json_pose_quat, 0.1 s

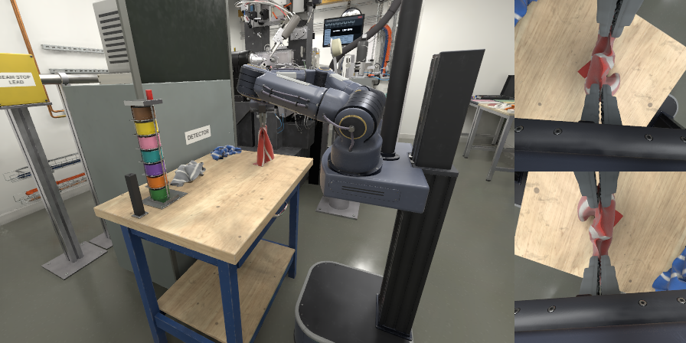R 546 -231 1030, -10 22 -97, 91 42 0, 2. L 517 -154 1030, 10 -22 -97, -91 -41 0, 3. Base. Camera 20 907 1247, 42 -83 -37, -90 -44 -3
{"right": {"position": [0.546, -0.231, 1.030], "rotation": [0.101, -0.535, -0.836, -0.066], "gripper": 0.002}, "left": {"position": [0.517, -0.154, 1.030], "rotation": [0.067, 0.835, -0.537, 0.101], "gripper": 0.003}, "base": [0.000, 0.000, 0.000]}

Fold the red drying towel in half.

{"right": {"position": [0.551, -0.253, 1.032], "rotation": [0.097, -0.595, -0.795, -0.073], "gripper": 0.004}, "left": {"position": [0.532, -0.166, 1.032], "rotation": [0.074, 0.794, -0.595, 0.100], "gripper": 0.001}}
